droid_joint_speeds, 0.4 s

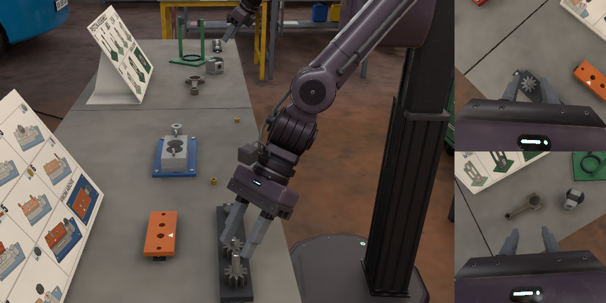R joints 76 85 -81 127 -70 -32 -34, 463 -369 200, 51 -19 -84, -34 -94 0, 45. L joints -5 109 -45 99 -16 -15 -38, 388 652 95, 41 40 -82, 70 -71 0, 40. Torso joints 788. Base. Camera 369 1248 576, 5 -89 -46, -100 -6 0

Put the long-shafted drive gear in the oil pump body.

[0.00, 0.00, 0.00, 0.00, 0.00, 0.00, 0.00, 0.59, -0.07, -0.22, 0.05, -0.13, 0.05, -0.08, -0.13, 0.63, 0.000, 0.000, 0.000, 0.000]
